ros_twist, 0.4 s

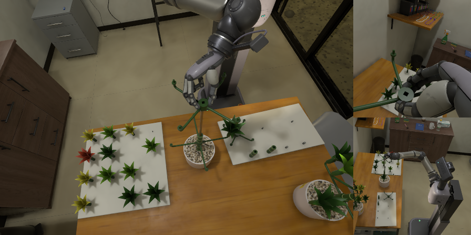R 603 -348 447, 59 -1 -81, 0 -100 2, 18, tips 13 22 104, 20 52 105, 6 54 106, -8 36 47. Base. Camera 827 -409 807, -48 -1 -88, 13 99 -9

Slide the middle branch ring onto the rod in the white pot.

twist: {linear: {x: 0.000, y: -0.002, z: -0.031}, angular: {x: 0.00, y: 0.00, z: 0.00}}
gripper: {position: 0.003}
thumb: {thumb_x: 0.000, thumb_y: 0.000, thumb_z: 0.000}
index: {index_x: 0.000, index_y: 0.000, index_z: 0.000}
middle: {middle_x: 0.000, middle_y: 0.000, middle_z: 0.000}
ring: {ring_x: 0.000, ring_y: 0.000, ring_z: 0.000}
cmd_vel: {linear: {x: 0.000, y: 0.000}, angular: {z: 0.000}}
